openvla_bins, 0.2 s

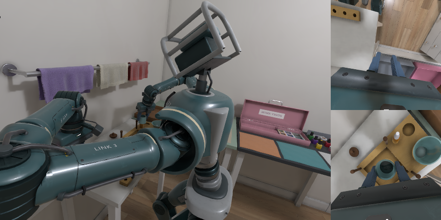R -149 52 1058, -31 76 57, 78 -14 61, 49. L -297 169 540, -11 92 36, -38 30 -88, 30. Base. Camera 586, 10 -93 -36

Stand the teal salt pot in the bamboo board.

135 117 161 126 142 133 101 128 128 128 128 128 128 69 128 128 128
